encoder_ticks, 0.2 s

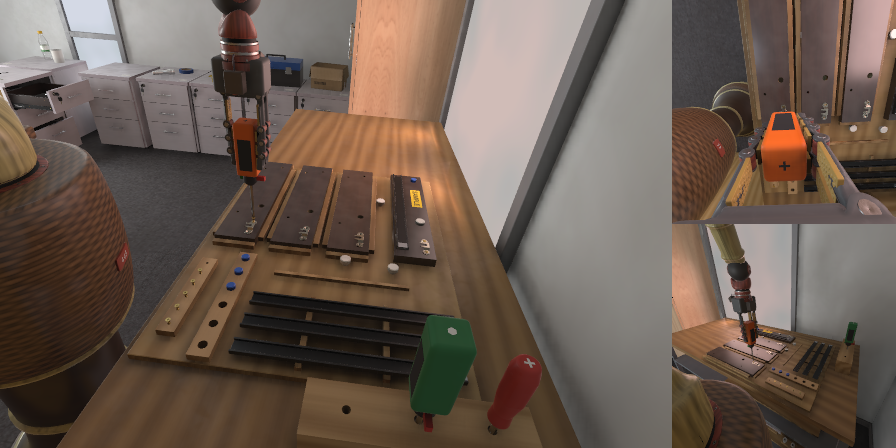R joints -10 -1 32 112 -1 36 117, 456 72 194, 0 -1 -100, 96 -28 1, 41. Torso joints 276. Base. Camera 494 -615 487, 18 81 -55, 98 -17 6
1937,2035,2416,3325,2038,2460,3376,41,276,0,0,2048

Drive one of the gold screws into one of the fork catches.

1937,2034,2416,3326,2038,2460,3377,20,276,0,0,2048
